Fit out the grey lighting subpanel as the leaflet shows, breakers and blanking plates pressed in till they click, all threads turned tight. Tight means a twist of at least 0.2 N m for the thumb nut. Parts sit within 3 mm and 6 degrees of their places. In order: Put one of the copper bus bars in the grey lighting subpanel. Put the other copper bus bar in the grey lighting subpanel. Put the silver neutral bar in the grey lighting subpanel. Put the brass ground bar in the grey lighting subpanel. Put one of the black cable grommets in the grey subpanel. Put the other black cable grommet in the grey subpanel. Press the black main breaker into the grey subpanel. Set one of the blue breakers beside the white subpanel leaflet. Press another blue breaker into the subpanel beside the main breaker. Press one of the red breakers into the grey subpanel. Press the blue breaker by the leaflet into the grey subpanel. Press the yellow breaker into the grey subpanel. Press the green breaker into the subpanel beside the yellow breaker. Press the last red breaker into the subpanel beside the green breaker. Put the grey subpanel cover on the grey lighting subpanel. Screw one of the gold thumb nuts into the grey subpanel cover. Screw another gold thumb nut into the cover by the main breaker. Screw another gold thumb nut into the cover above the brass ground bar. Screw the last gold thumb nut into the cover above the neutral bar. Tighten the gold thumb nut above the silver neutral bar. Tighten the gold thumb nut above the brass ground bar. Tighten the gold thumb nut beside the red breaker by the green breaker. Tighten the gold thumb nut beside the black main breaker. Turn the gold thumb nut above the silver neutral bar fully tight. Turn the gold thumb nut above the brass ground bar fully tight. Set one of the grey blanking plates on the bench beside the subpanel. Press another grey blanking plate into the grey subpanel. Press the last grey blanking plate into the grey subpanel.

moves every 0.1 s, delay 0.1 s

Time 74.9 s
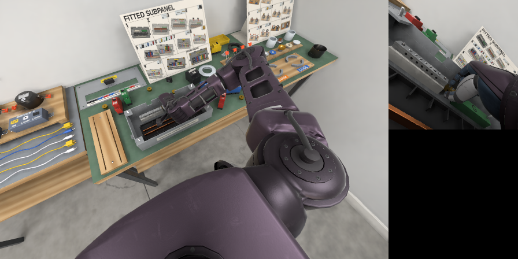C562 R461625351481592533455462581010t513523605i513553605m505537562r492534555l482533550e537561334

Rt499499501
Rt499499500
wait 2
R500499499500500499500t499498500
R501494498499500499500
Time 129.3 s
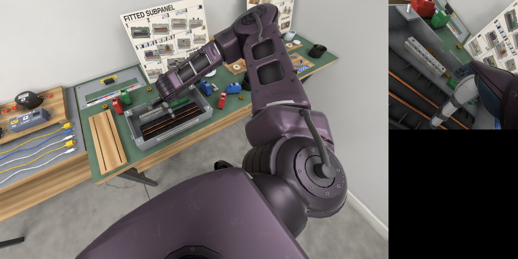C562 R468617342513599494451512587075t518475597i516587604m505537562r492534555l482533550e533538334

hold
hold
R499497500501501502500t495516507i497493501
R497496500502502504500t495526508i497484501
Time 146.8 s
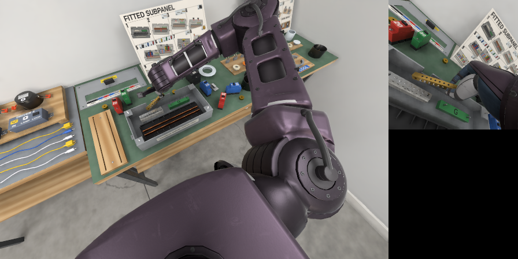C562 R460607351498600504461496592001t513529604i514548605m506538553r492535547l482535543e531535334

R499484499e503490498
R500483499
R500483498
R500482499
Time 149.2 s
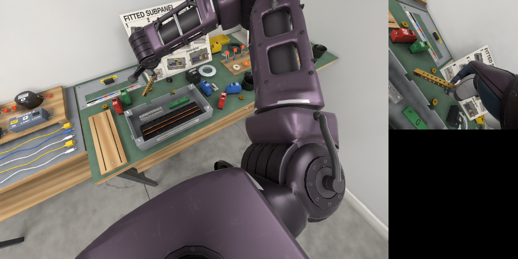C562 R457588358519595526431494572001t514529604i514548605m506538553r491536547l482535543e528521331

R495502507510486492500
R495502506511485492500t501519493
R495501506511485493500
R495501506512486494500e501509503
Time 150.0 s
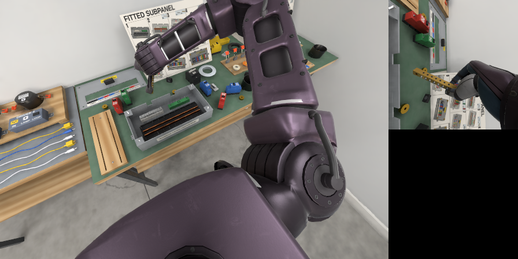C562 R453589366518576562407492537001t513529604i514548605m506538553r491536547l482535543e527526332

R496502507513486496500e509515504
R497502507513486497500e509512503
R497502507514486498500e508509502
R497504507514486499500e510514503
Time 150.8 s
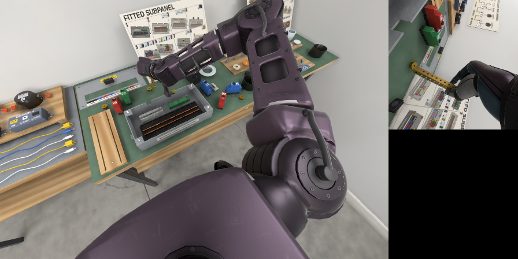C562 R450592374493549587400491497001t513529604i514548605m506538553r491536547l482535543e535539334

R499524501
R499525499502499500500
R499523498
R500515498
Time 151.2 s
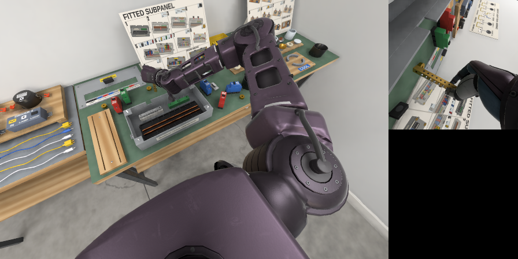C562 R450602374490545589401491493001t513529604i514548605m506538553r491536547l482535543e535548335

hold
hold
hold
hold
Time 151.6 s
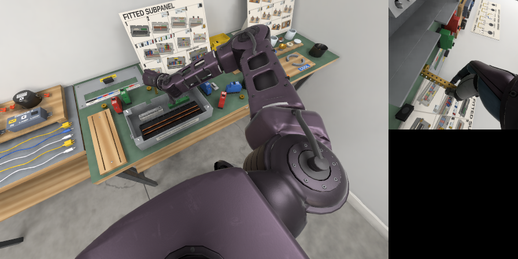C562 R450603374490545589401491494001t513529604i514548605m506538553r491536547l482535543e534549335

R499501498503502499500
R498502498507505498500
R498503497510506497500
R498503497512507496500
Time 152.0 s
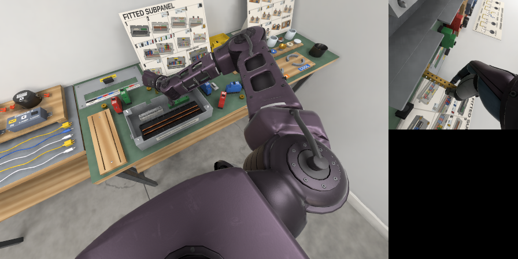C562 R450604374496538592400494498001t513529604i514548605m506538553r491536547l482535543e531551335

R498504497511506496500
R498503498508505497500
R499501499504503498500
R500499499
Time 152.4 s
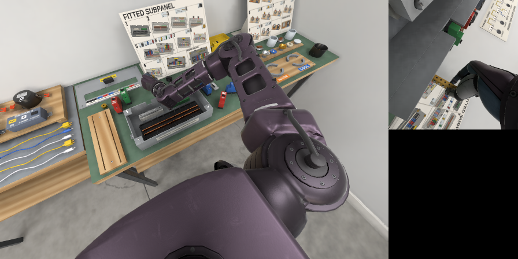C562 R449605374504528596400498504001t514529604i514548605m506538553r491536547l482535543e526554335

hold
hold
hold
R499501499
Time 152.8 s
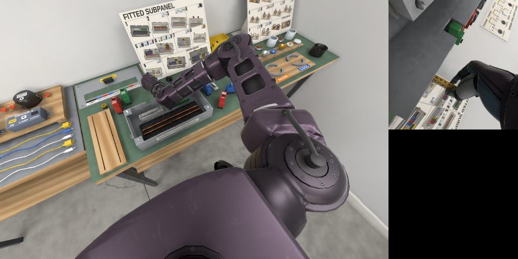C562 R449605374504527596400498505001t514529604i514548605m506538553r491536547l482535543e526554335

R500503498
R500504498
R500503498
hold
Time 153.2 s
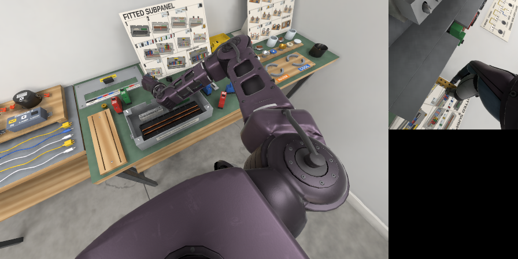C562 R449606374504527596400498505001t513529604i514548605m506538553r491536547l482535543e526555335

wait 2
Rt501510497i501491497
Rt501500500i500499500
Rt500498500i500502500
Rt500496500i500504500
Rt500490500i499510500m500500502r500500501l500500501
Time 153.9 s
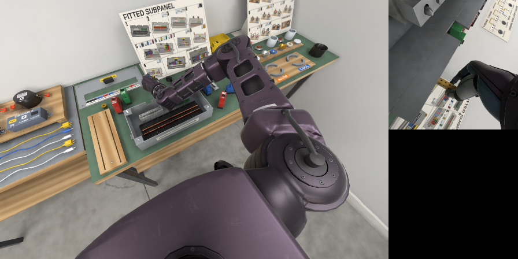C562 R449607374504527596400498505005t513527605i513551605m506538553r491536547l482535543e526555335

Rt500489500i499512500m500500503r500500503l501498502
Rt500493500i499508500m500499503r500499503l500498504
Ri500503500m500499506r500498506l500499503
Rm499499506l500500502
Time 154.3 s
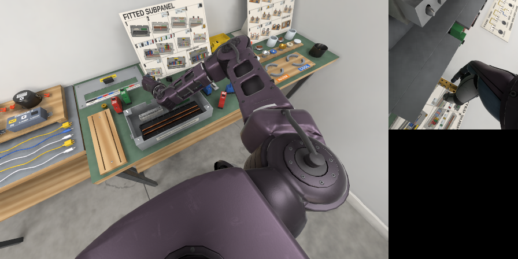C562 R449607374504527596400498505019t512518605i512561605m506537557r491535551l482533546e526555335

Rr500500503l500501503
Rm500500503r500500502
Rl501500501
Rl501500501
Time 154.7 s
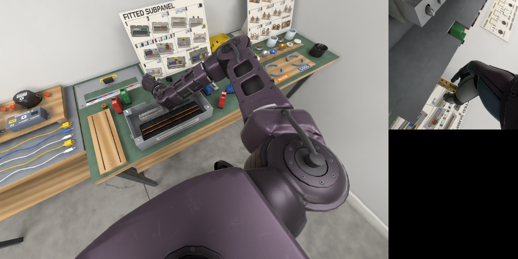C562 R449607374504527596400498505019t512517605i513561606m506536562r491534555l482534549e526555335

Rr500500501
hold
Rl500499501
R499499496
R499498491
R499493487
R500487485e501490501
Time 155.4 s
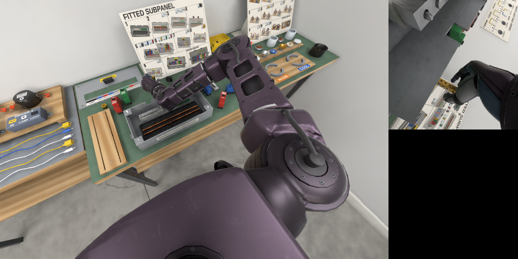C562 R449606372504527596400498504019t512517605i513561606m506536562r491534555l482533550e526555335

R500481484e500486501
R499476485
R499479489
R499488494
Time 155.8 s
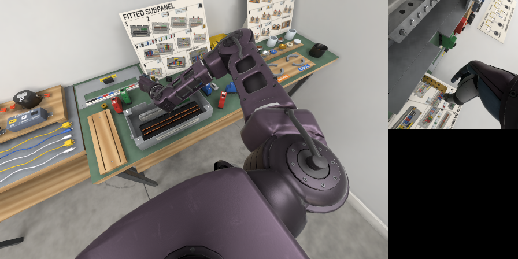C562 R449599367504527596400498504019t512517605i513561606m506536562r491534555l482533550e527550335

hold
hold
hold
R502496500493506501500t500502500i500499500
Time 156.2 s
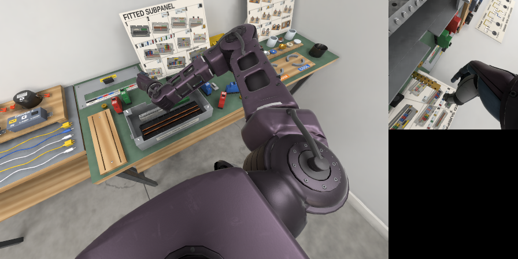C562 R449597366504527596400498505019t512517605i513561606m506536562r491534555l482533550e527549335

R504492501484512502500
R506489501478517503500t500501500
R507489501475519504500
R508488502475520506500e499483499
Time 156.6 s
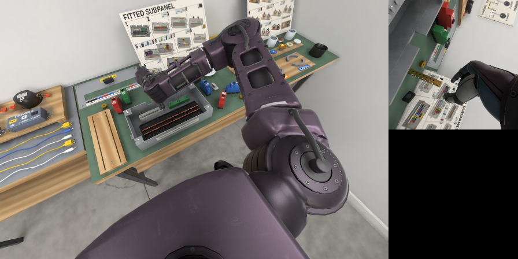C562 R452595367521552583403498526017t513519605i513560606m506536562r491534555l482533550e527545335

R508489502475520508500
R508489502476520510500
R508491503476520511500
R508493504478520513500e506488499
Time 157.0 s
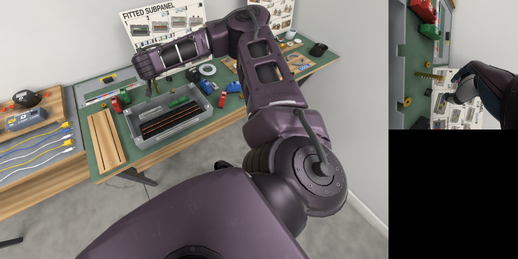C562 R456591367531579553415499552017t513519605i513560606m506536562r491534555l482533550e528540335

R507495504479520515500e507489499
R507496505481521516500
R507499505482521517500
R507501505483521519500
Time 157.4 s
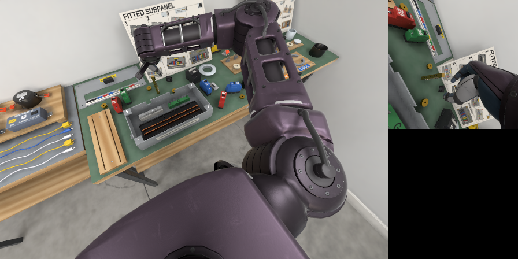C562 R459590368522596520433499574017t513519605i513560606m506536562r491534555l482533550e532538335

R506504505485522520500
R505505505487522521500
R505506505489522521500
R505507504490522523500
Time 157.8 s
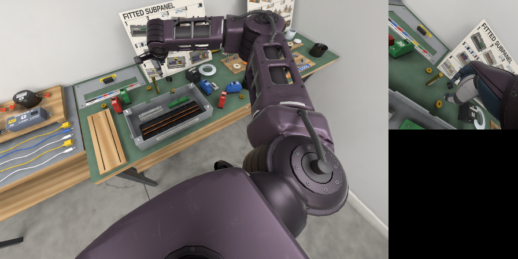C562 R460593370495600498459500591017t513519605i513560606m506536562r491534555l482533550e538544334

R506507503492522523500
R506507503494522524500
R506507503496522524500
R505509502498522525500
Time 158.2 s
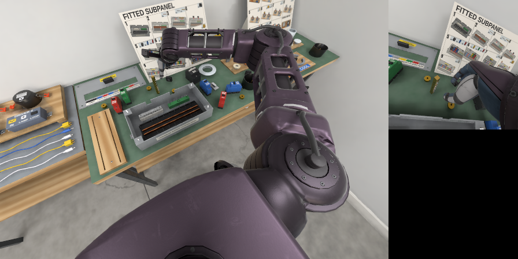C562 R461595372462592496489500599017t513519605i513560606m506536562r491534555l482533550e547551333

R503512502500521524500
R497518502501518520500
R490524502501513514500
R485526501501507508500
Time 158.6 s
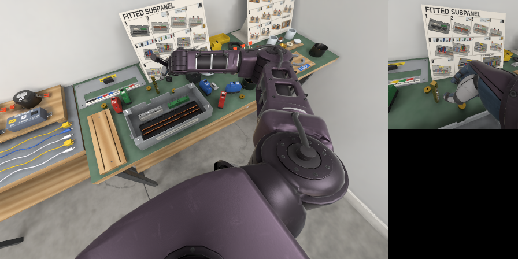C562 R460602373439578509514500599017t513519605i513560606m506536562r491534555l482533550e549562331

R485523501
R491514500
R496505499
hold
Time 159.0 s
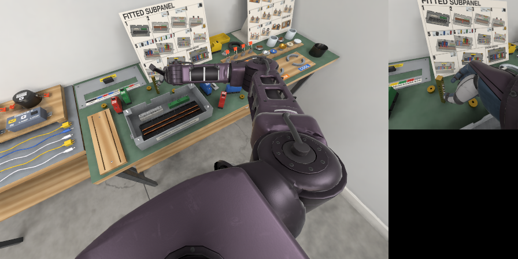C562 R456608374437577510516500599017t513519605i513560606m506536562r491534555l482533550e545566331

hold
hold
R495505499t500504499i500496499
R491510499t501510498i501490498m500500499r500500498l501500499e491503501
R489513499t500504499i500496499m499500500r501500500l501500500
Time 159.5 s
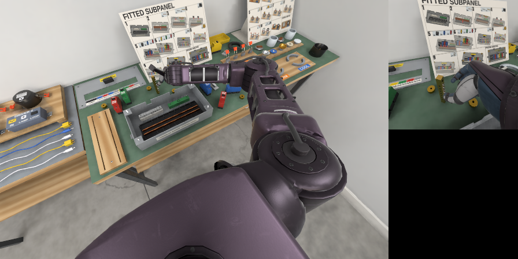C562 R455610374437577510516500599014t513520604i513558605m506536562r491534555l482533550e543567331

R490511499t501509498i501491498m500500498r500500498l500500499
R492509499t499496501i499504501m500500501r500500501l500500501
R494506499
R496503500
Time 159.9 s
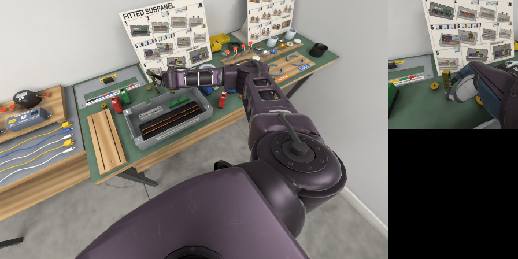C562 R451614374437577510516500599006t513526603i513553604m506536561r492534555l482533550e540569331

R498501499
hold
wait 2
Rt500506500i500496500
hold
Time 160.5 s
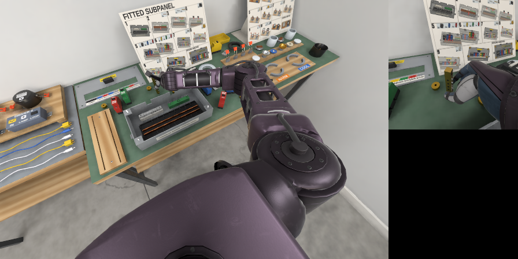C562 R451615374437577511516500599013t512522604i513557605m506536563r492534556l482533550e539570331

Ri500495500
Rt500504500i500495500
Rt500504500i500495500
Rt500504500i500495500
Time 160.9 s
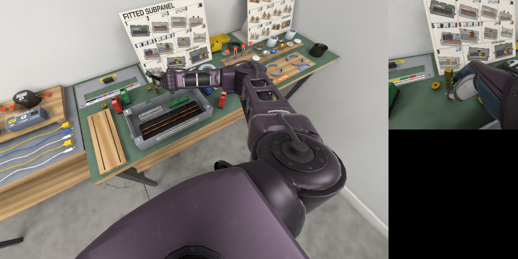C562 R451615374437577511516500599004t512528604i513551605m506536563r492534556l482533550e539570331

Rt500501500i500499500
Rt501506498i501493498m500500499r500500499l500500499
Rt501513495i502487495m500500497r500500497l501500498
Rt502517493i503484493
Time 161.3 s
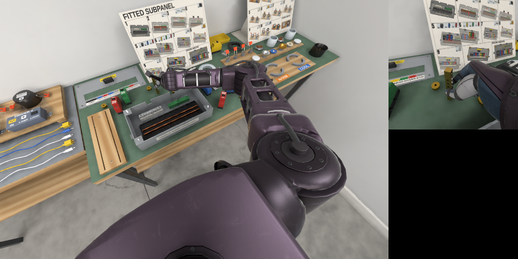C562 R451615374437577511516500599001t513529604i513549606m506536562r492534555l482533550e539570331

Rt502516494m500500497l501500498
Rt502516494i503484493m500500497r500500498l501500498
Ri503484494r500500498
Rm500500497r500500498l500500498
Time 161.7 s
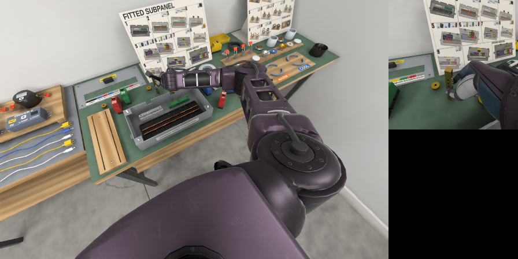C562 R451615374437577510516500599000t512530604i514549605m506536558r492534552l483533547e539570331

Rr500500498l500500498
hold
R500495499m500500498r500500498l500500498
R500487499
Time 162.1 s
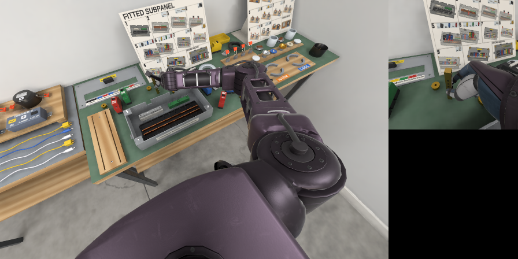C562 R451614374437577510516500599000t511530604i515549606m506536556r492534550l482533545e539569331

R499483499500497497500
R497486498499492492500t505516494m500501498r500501498l500501499
R496493498499489488500
R496497498499487486500
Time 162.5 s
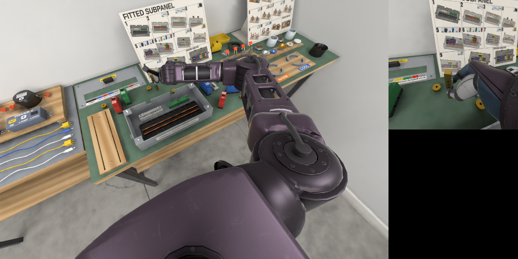C562 R450610374443582504507500600000t512530604i515549606m506537553r492534548l482533544e538564332

R496500498500486486500e488483505
R496500498501486486500
R495500497502487485500r499501499l500501499
R495500496502487485500
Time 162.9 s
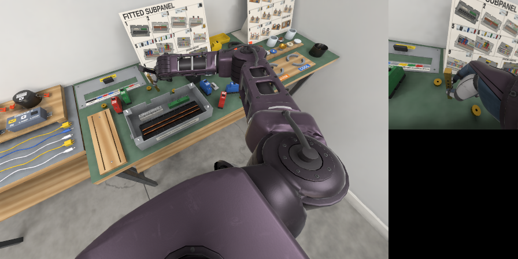C562 R449611373461592496488500599001t512530604i515549606m506537553r492535547l482534543e534558334

R495501497503486486500
R496501497503486486500
R496501497504487486500t505516494r500501500
R495501496505487486500
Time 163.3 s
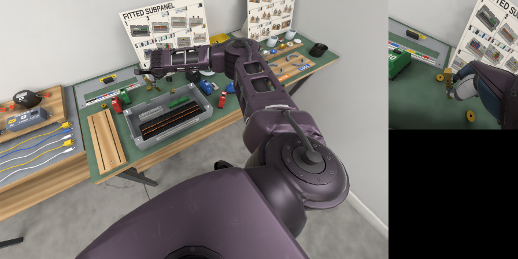C562 R448612372481598494469500595001t513530604i515549606m506537553r491535547l482535542e528555334

R495501496506486487500
R495501495506486487500
R496502496506487487500
R496501496507487487500e487491499
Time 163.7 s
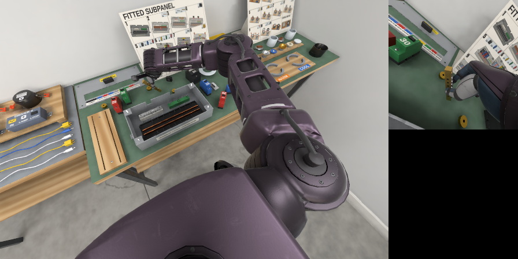C562 R447613372500600500452500588001t515530604i515549606m506537553r491536547l482535542e522553334

R496502495508486488500
R495502495509486489500
R495502495509486489500
R496501495510487489500
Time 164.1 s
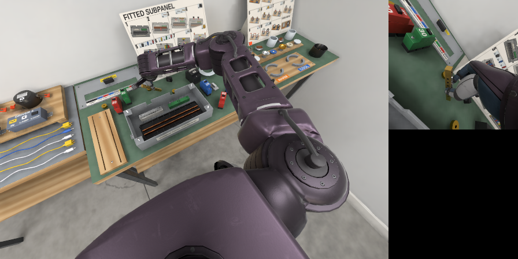C562 R446615371515598513436500577001t515530604i515549606m506537553r491536547l482535542e518551334

R497502495510487489500
R496503494510486490500
R496502494510487491500
R497502495510488492500
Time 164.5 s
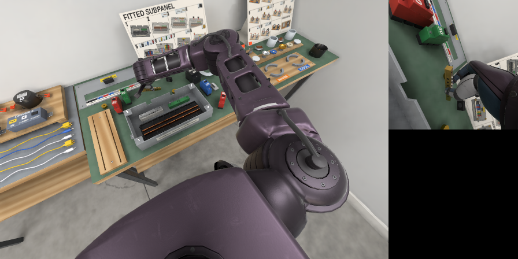C562 R445616370525592530423500563001t515530604i515549606m506537553r491536547l482535542e515551334

R498501496509490494500
R498501497507492496500
R499500497504496498500
R499500498
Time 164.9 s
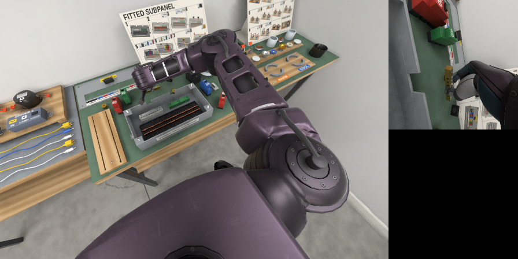C562 R444616369527587542416500554001t515530604i515549606m506537553r491536547l482535542e514551333

hold
hold
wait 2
R500507498e497500499
R500515498e496506499
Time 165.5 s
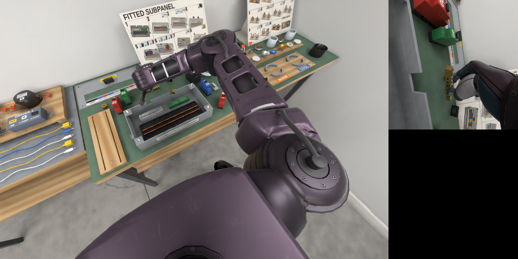C562 R444617369527587542416500554001t515530604i515549606m506537553r491536547l482535542e514551333

R499517498
R500513499
R500508500
R500509499
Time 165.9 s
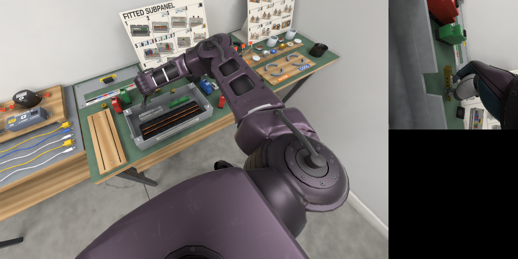C562 R444622369527587542416500554001t515530604i515549606m506537553r491536547l482535542e513554333

R500509498
R500508498
R500505499
Rt501516495i501483493
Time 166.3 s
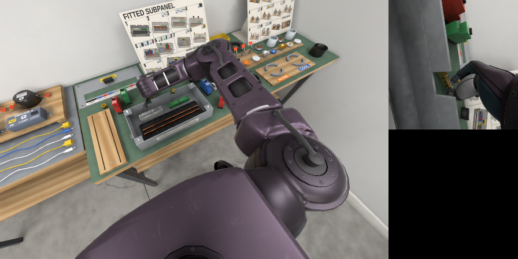C562 R444626369527587542416499554001t515530604i515549606m506537553r491536547l482535542e512556333

R500501499500499499500
hold
R500501499
hold
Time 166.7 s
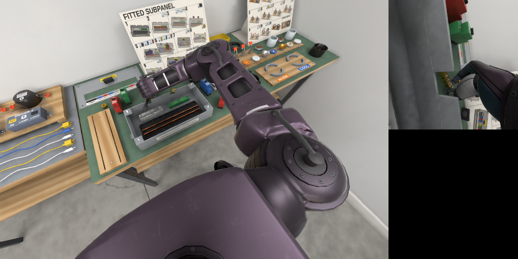C562 R444626369527587542416500554001t514530605i513549605m506537553r491536547l482535542e512556333

Rt501508497i501491497
Rt500499500i500499500
Rt500498500i500502500
Rt500496500i499504499
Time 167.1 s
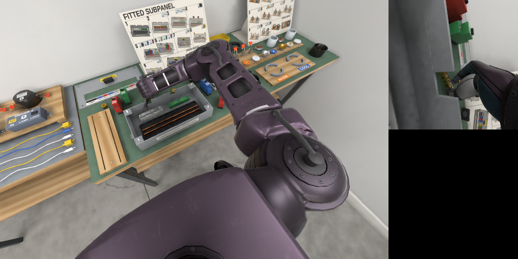C562 R444626369527587542416500554003t514529605i513551606m506537553r491536547l482535542e512556333

Rt500491500i499508499m500500502r500500501l500500501
Rt500490500i500508499m500498503r500497503l500499502
Rt500490500i500505500m500499506r500499504l501498505
Rt500493500i500501500r500499503l501499503
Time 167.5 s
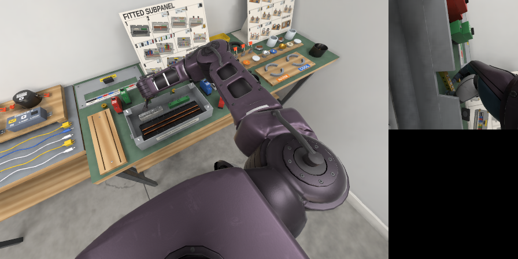C562 R444626369527587542416500554014t512521604i513558605m506536556r491534549l482534545e512556333

Rt500495500m500500505r500500506l500500502
Rt500505500i500498500m500500504l500500504
Rt501513498i501492498m500500501r500500502l500500502
Rt502519496i502486496m500500498r500500498l501500499
